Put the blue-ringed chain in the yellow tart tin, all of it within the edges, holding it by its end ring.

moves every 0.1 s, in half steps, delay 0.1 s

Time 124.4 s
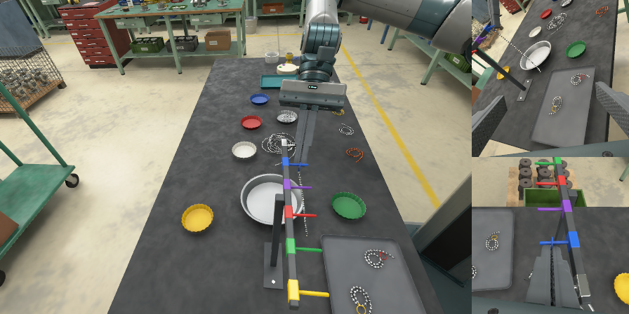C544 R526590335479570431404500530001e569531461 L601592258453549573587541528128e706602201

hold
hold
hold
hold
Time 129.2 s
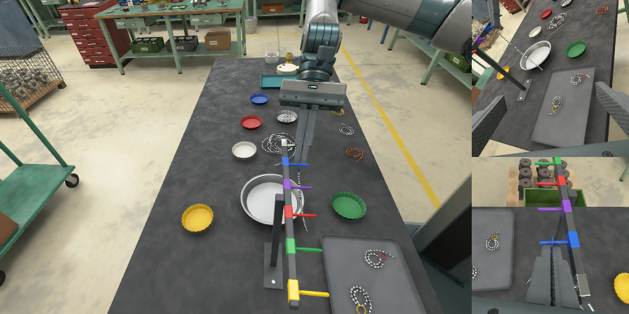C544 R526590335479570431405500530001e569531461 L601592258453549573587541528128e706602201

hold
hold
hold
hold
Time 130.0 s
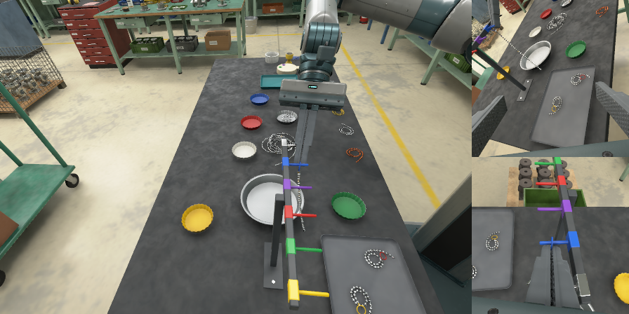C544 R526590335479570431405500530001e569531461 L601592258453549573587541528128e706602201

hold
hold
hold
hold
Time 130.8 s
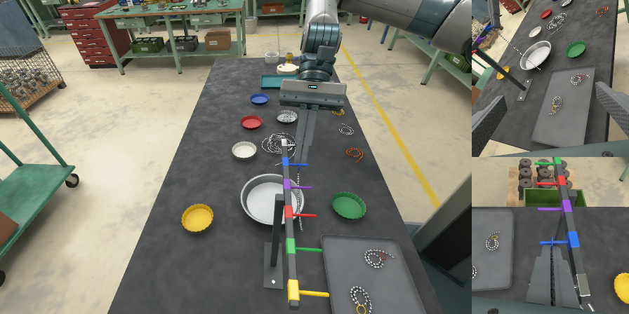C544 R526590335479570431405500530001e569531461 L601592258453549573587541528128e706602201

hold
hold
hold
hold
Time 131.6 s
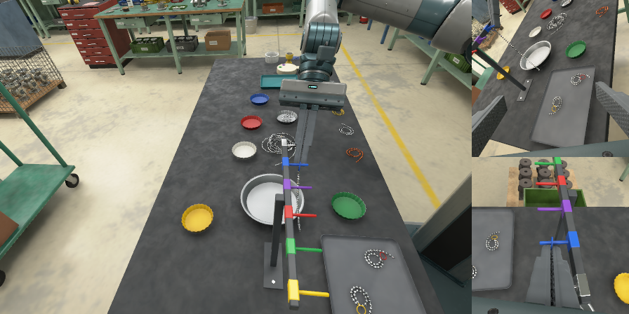C544 R526590335479570431405500530001e569531461 L601592258453549573587541528128e706602201

hold
hold
hold
hold
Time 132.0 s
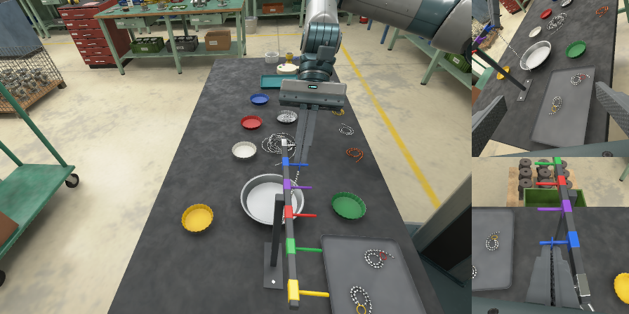C544 R526590335479570431405500530001e569531461 L601592258453549573587541528128e706602201

hold
hold
hold
hold
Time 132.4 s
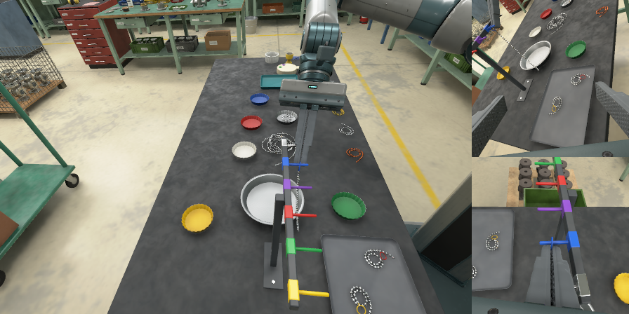C544 R526590335479570431405500530001e569531461 L601592258453549573587541528128e706602201

hold
hold
hold
hold
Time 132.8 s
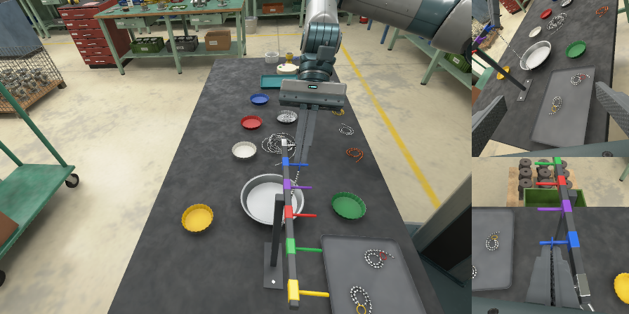C544 R526590335479570431405500530001e569531461 L601592258453549573587541528128e706602201

hold
hold
hold
hold
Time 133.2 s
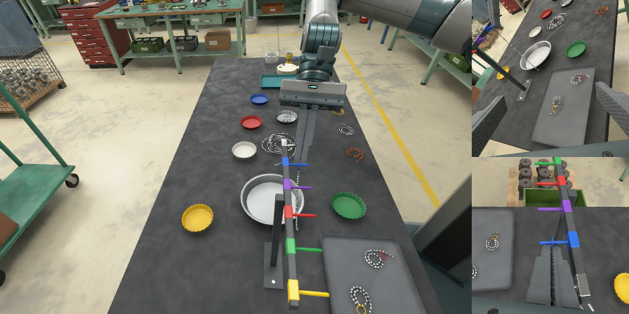C544 R526590335479570431405500530001e569531461 L601592258453549573587541528128e706602201

hold
hold
hold
R507494499
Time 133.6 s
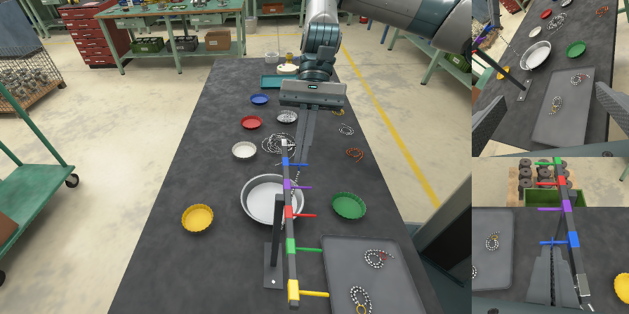C544 R526590335479570431405500530001e569531461 L601592258453549573587541528128e706602201

R513492499
R522492498
R530494500
R540498497
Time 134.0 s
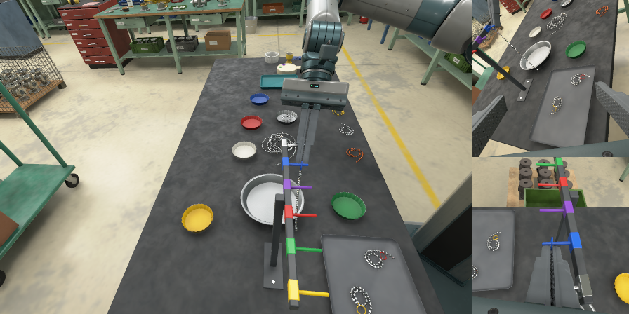C544 R527589335479570431405500530001e569531462 L601592258453549573587541528128e706602201

R546498497
R551496502499500502500
R553492509497502501500
R550486521
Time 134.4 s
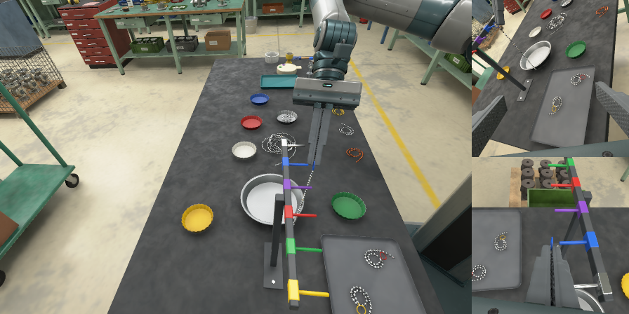C544 R534589335478570431405500530001e570534463 L601592258453549573587541528128e706602201

R545480533496504500500
R534474549496504500500e529676525
R522470563495506502500e536686513
R503470577
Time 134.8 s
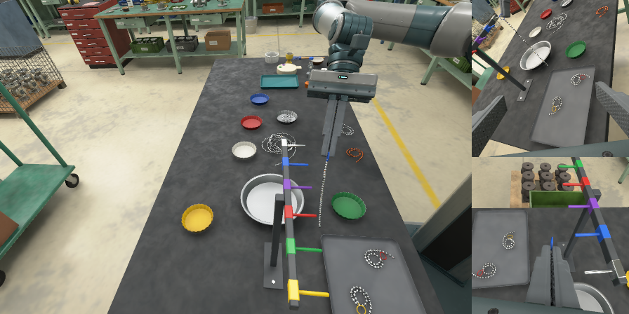C544 R542586339476567430405500532001e574556469 L601592258453549573587541528128e706602201

R488472588497506501500
R467480590497506501500
R452490591497506501500
R432498580497506501500
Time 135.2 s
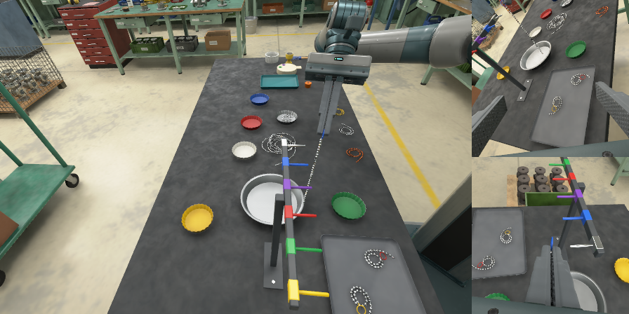C544 R540582353474565429406500535001e582582469 L601592258453549573587541528128e706602201

R419500566497506501500
R404498545497506503500
R392496527497506503500
R381496505497506503500
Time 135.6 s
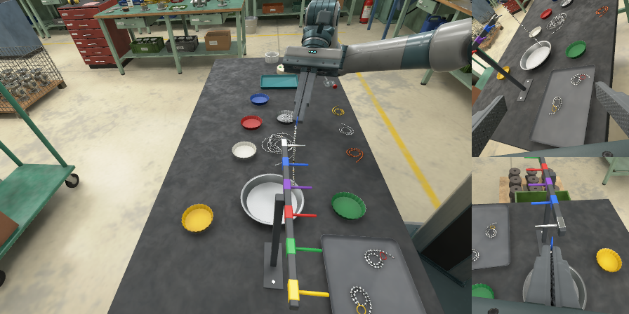C544 R527582365472564428407500537001e585590468 L601592258453549573587541528128e706602201

R376498490497506503500e458424498
R377498478496506505500
R383496469496506505500
R404496471
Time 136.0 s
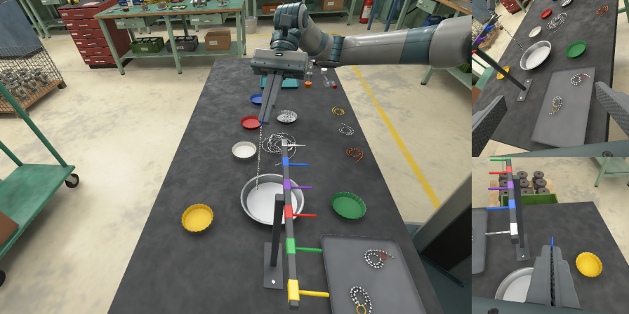C544 R509582365470562428408501539001e579579468 L601592258453549573587541528128e706602201

R429494479498506504500
R451496488e479430493
R464496492e484460491
R468496493497502501500e481488483
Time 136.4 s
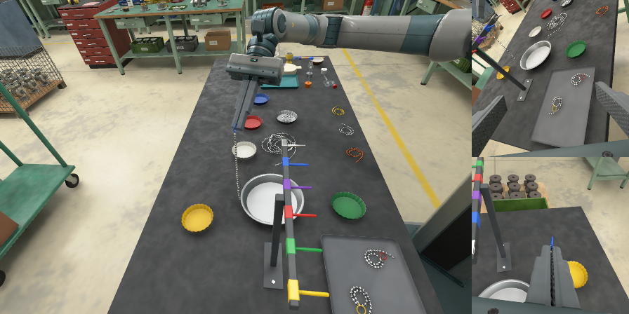C544 R493582360467561428409500541001e573562467 L601592258453549573587541528128e706602201

R469496492497502501500e479522476
R470496490e473546465
R470498488499502502500e473558461
R457502484499504502500e466566447
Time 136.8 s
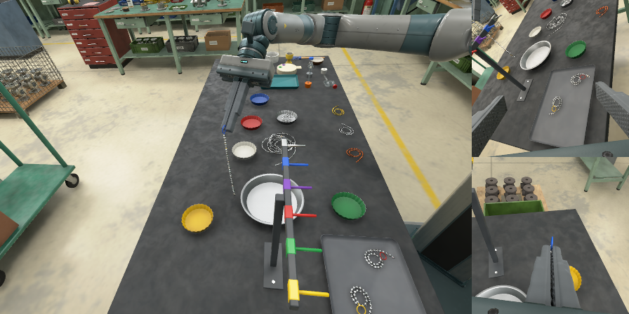C544 R487581358466560427409500542001e570563464 L601592258453549573587541528128e706602201

R433508474497504503500e450574421
R412518466497506503500
R406526461497506503500
R415528465497506503500
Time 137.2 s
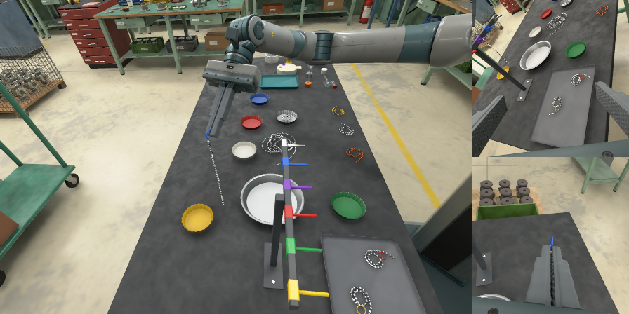C544 R476583355465559427410500544001e563574453 L601592258453549573587541528128e706602201

R431522474497506503500
R449514481497506503500
R466506488
R480500492
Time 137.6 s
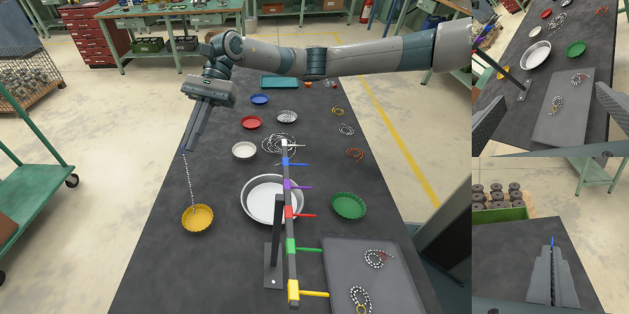C544 R464587350463557427411500546001e556580440 L601592258453549573587541528128e706602201

R491498496499502502500
hold
hold
hold
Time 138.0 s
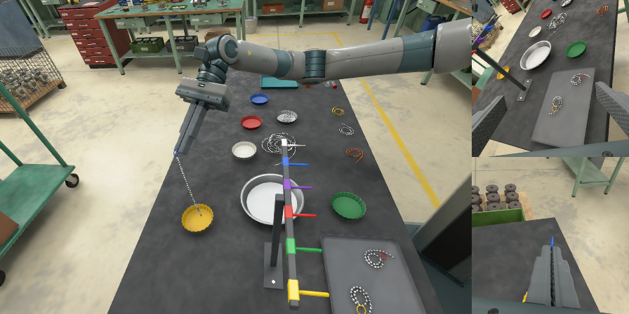C544 R460588349461556427412500548001e555581438 L601592258453549573587541528128e706602201

hold
hold
hold
hold
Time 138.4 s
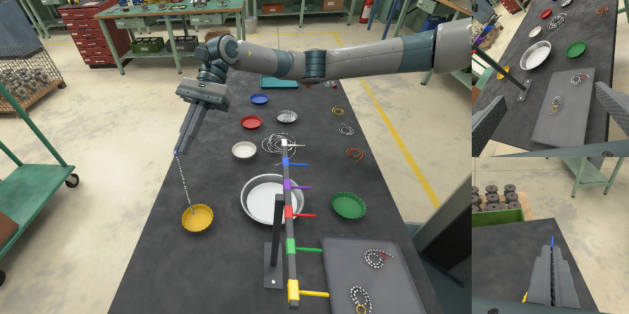C544 R460588349460556427412500548001e555581438 L601592258453549573587541528128e706602201

hold
hold
hold
hold
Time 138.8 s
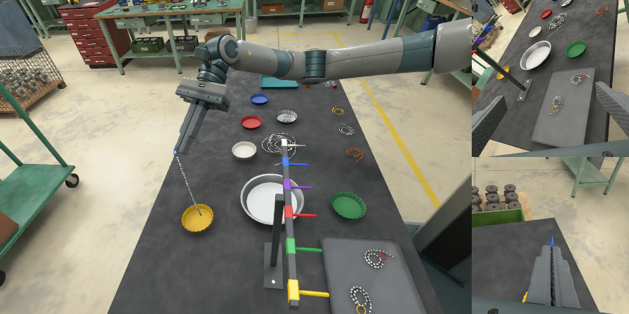C544 R460588349460556427412500548001e555581438 L601592258453549573587541528128e706602201

hold
hold
hold
hold
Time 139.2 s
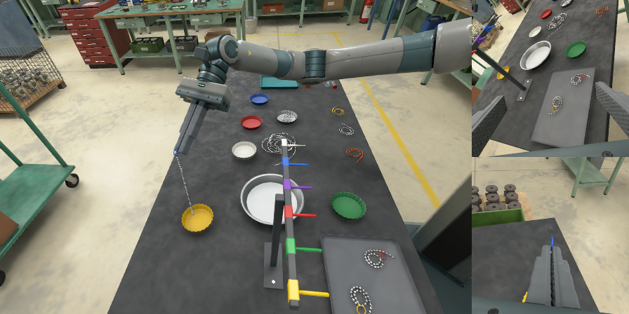C544 R460588349460556427412500548001e555581438 L601592258453549573587541528128e706602201

hold
hold
hold
hold
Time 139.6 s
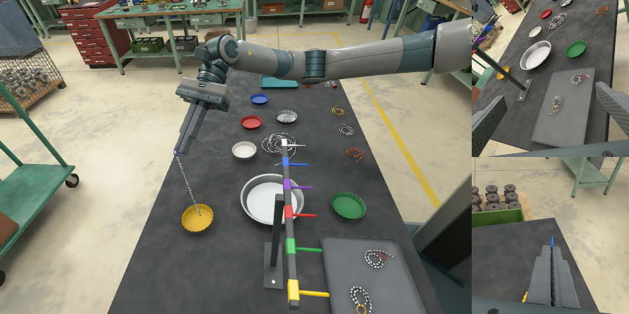C544 R460588349460556427412500548001e555581438 L601592258453549573587541528128e706602201

hold
hold
hold
hold
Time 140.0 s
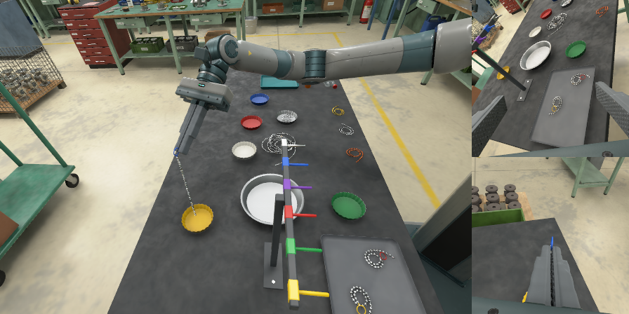C544 R460588349460556427412500548001e555581438 L601592258453549573587541528128e706602201

R504510502
R502520501
R502526501
R503522499
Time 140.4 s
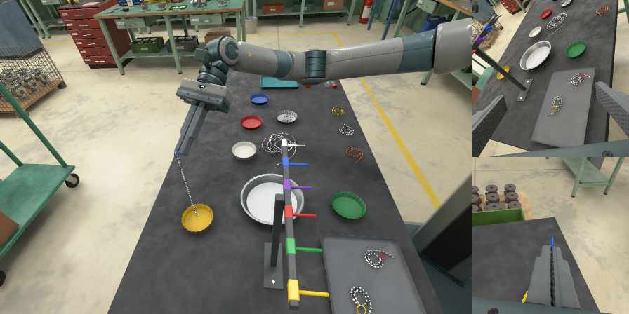C544 R460590349460556427412500548001e555582438 L601592258453549573587541528128e706602201

R504518500
R504518500
R504526500
R504540500
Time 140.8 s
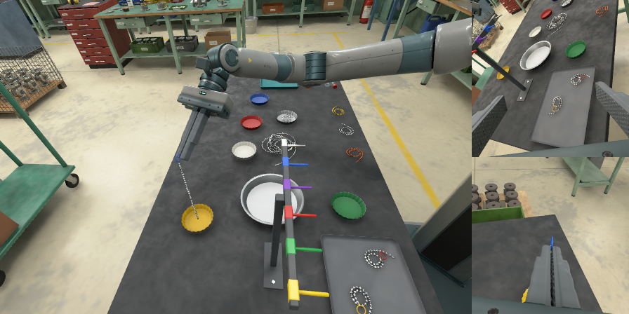C544 R459593349460556427412500548001e556583439 L601592258453549573587541528128e706602201

R503560499
R503578499
R503596499
R504608502
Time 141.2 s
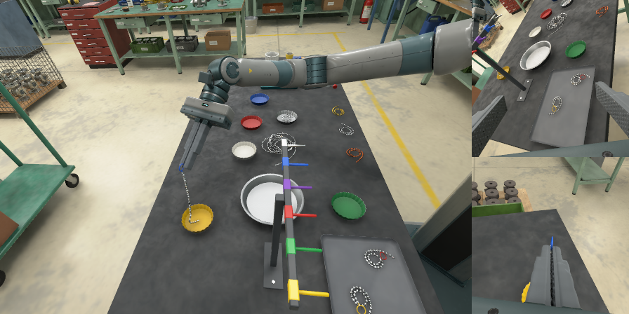C544 R460603349461556427412500547001e558587439 L601592258453549573587541528128e706602201

R504616502
R504618502e519560480
R502618501
R503616499
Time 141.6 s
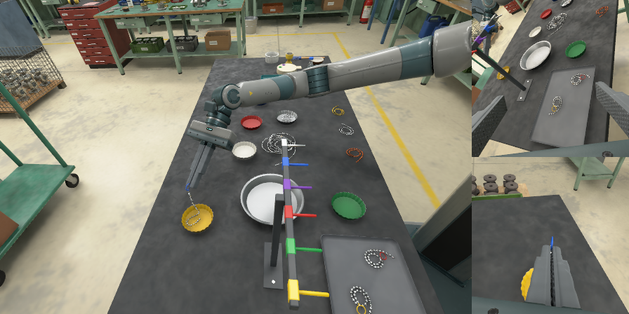C544 R460622349461556427412500547001e561595438 L601592258453549573587541528128e706602201

R503610499
R504602500
R504584502
R504570502
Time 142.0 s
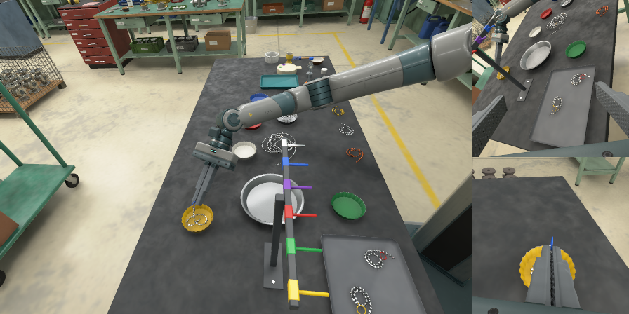C544 R460642349461556427412500547001e564604434 L601592258453549573587541528128e706602201

R502550501
R503532499
R503516499
hold
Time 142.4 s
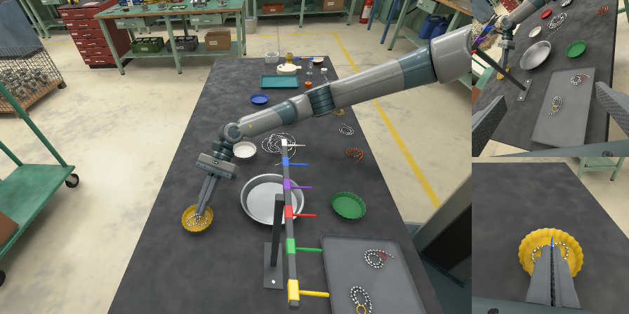C544 R460652349460556427412500548001e565609430 L601592258453549573587541528128e706602201

hold
hold
R502496501500500500528
hold
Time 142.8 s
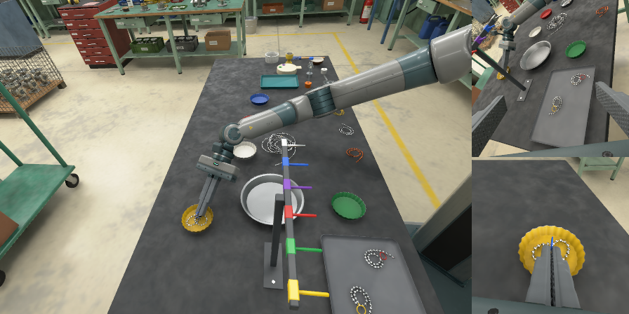C544 R460653349460556427412500548001e565609430 L601592258453549573587541528128e706602201

hold
hold
R502494501
R504480502
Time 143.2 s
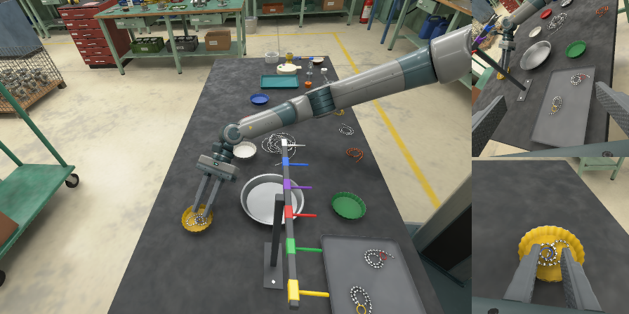C544 R460653349460556427412500548029e565609430 L601592258453549573587541528128e706602201

R506458507500500500540
R512430513500500500540
R515410521500500500540
R519398527500500500540
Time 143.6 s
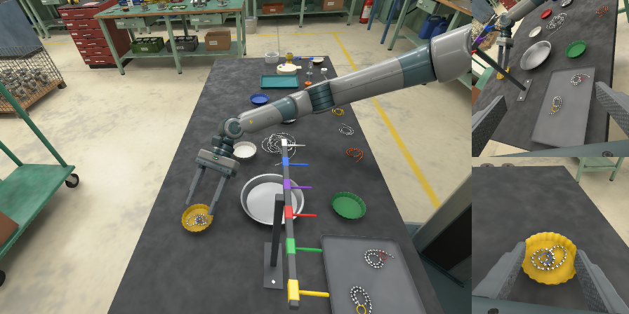C544 R460646350460556427412500548083e565606433 L601592258453549573587541528128e706602201

R521398533500500500530
R521408533e504460543
R519424527e505468535
R516448519
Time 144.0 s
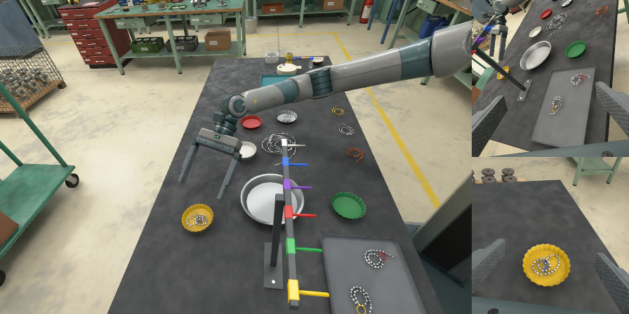C544 R463630356460556428412500548128e566598443 L601592258453549573587541528128e706602201

R510464513
R506480507
hold
R504496502
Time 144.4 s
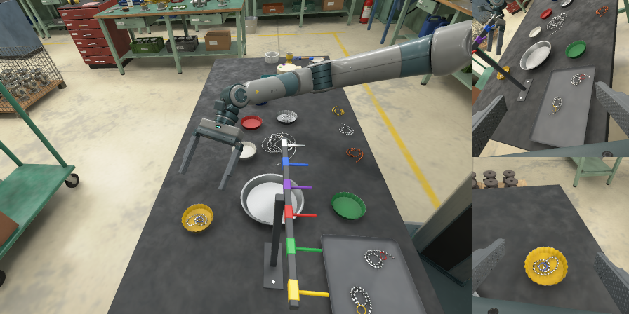C544 R464625358460556428412500548128e566594447 L601592258453549573587541528128e706602201

hold
hold
hold
hold
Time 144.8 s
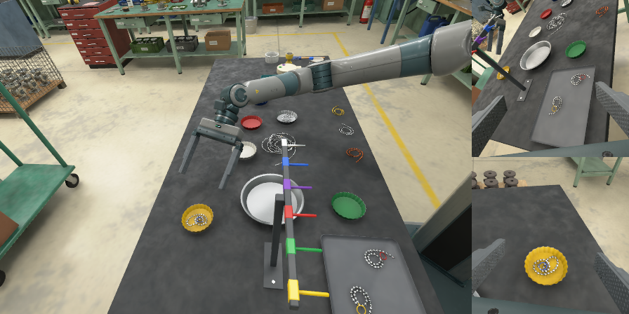C544 R464625358460556427412500548128e566594447 L601592258453549573587541528128e706602201

hold
hold
hold
hold
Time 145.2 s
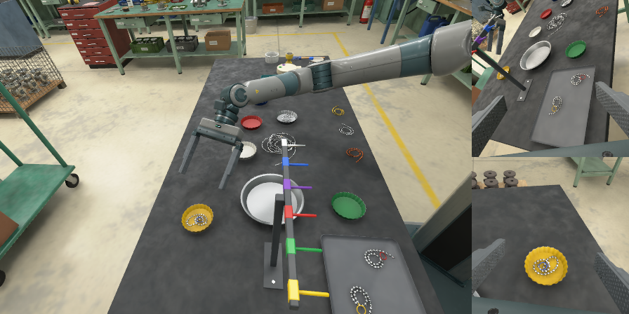C544 R464625358460556427412500548128e566594447 L601592258453549573587541528128e706602201

done
